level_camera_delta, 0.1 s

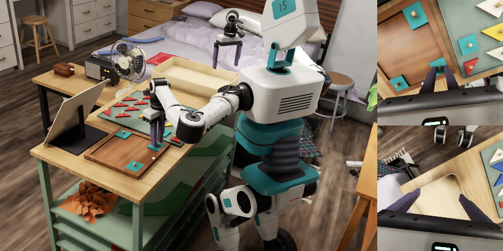R 262 725 1833, 0 100 0, -89 0 -46, 128. L -62 863 1258, 0 100 0, 66 0 75, 27. Base. Camera 1687, 4 52 85, 100 -8 0

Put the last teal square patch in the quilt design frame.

R500500500 L501482508500501500500 B500500500
